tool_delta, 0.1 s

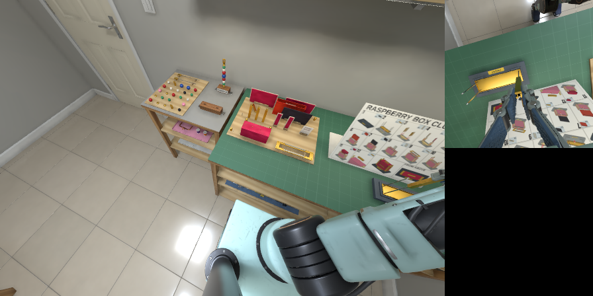R 753 481 176, 2 100 4, -92 0 40, 13. Base. Camera 720, 0 85 52, 100 0 0

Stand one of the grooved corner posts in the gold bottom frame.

R501500515500500500487 B500500500
